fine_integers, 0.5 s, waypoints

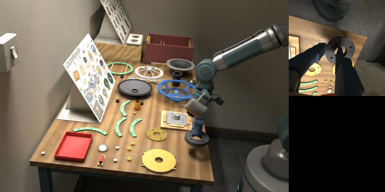R 373 153 87, -8 20 -98, -32 92 22, 31. Base. Camera 185 1121 762, 35 -80 -49, -90 -44 8
37271,15271,8666,5204,-30338,-3289,3106,0,0,0

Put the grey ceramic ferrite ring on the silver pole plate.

48746,1557,9349,5962,-30080,-3440,2182,24,-11,1
